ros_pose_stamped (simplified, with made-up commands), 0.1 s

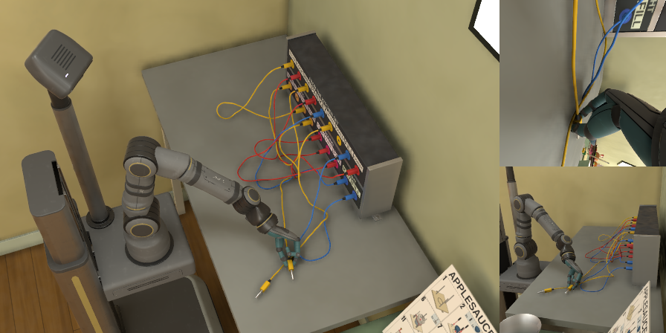R 410 -269 12, -18 -70 -70, 97 -25 0, 1, tips 12 30 105, 14 51 106, 5 36 59. Base. Camera 9 -1135 1580, 20 61 -77, 94 -34 -2
pose: {position: {x: 0.4103, y: -0.2686, z: 0.0116}, orientation: {x: 0.727, y: 0.565, z: -0.308, w: 0.240}}
gripper: {position: 0.0009}
thumb: {thumb_x: 0.0124, thumb_y: 0.0303, thumb_z: 0.1048}
index: {index_x: 0.0139, index_y: 0.0513, index_z: 0.1059}
middle: {middle_x: 0.0053, middle_y: 0.0363, middle_z: 0.0586}
base: {forward: 0.0000, left: 0.0000, turn_left: 0.000}

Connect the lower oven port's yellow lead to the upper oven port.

pose: {position: {x: 0.4098, y: -0.2683, z: 0.0156}, orientation: {x: 0.727, y: 0.565, z: -0.308, w: 0.239}}
gripper: {position: 0.0004}
thumb: {thumb_x: 0.0143, thumb_y: 0.0461, thumb_z: 0.0990}
index: {index_x: 0.0159, index_y: 0.0357, index_z: 0.1004}
middle: {middle_x: 0.0053, middle_y: 0.0363, middle_z: 0.0571}
